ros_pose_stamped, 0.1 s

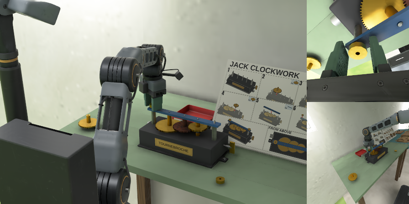R 551 129 147, 1 1 -100, -49 -87 -1, 38. Base. Camera -885 -710 893, 79 46 -41, 49 -87 -3
pose: {position: {x: 0.5510, y: 0.1288, z: 0.1470}, orientation: {x: -0.967, y: 0.253, z: -0.004, w: 0.005}}
gripper: {position: 0.0380}
base: {forward: 0.0000, left: 0.0000, turn_left: 0.000}

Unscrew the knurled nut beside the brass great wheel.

pose: {position: {x: 0.5511, y: 0.1287, z: 0.1471}, orientation: {x: -0.880, y: 0.476, z: -0.003, w: 0.005}}
